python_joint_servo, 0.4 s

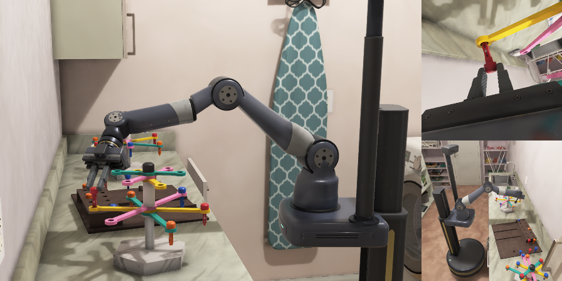R joints -11 61 39 53 65 -82, 716 298 209, 17 77 -61, -97 23 2, 21. Torso joints 594. Base. Camera 400 1821 633, 0 -98 -19, -100 0 0
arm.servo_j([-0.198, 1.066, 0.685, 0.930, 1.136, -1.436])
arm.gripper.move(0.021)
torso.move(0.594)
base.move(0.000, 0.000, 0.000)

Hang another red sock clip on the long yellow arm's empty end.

arm.servo_j([-0.198, 1.091, 0.718, 0.953, 1.101, -1.488])
arm.gripper.move(0.000)
